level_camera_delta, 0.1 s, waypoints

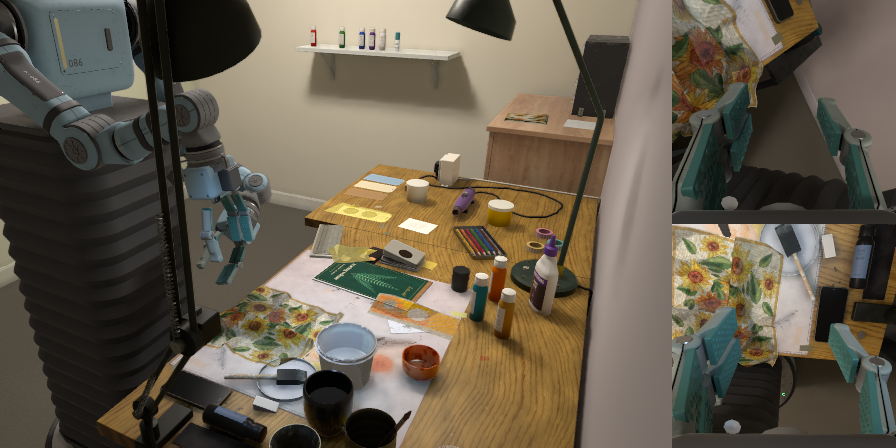R -184 402 799, 18 98 -5, -37 2 -93, 73. L -262 560 982, -33 52 -79, -61 -75 -25, 54. Camera 670, 0 42 91, 100 -1 0

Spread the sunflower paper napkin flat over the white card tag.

R503521504497497493488 L537493498510493488490
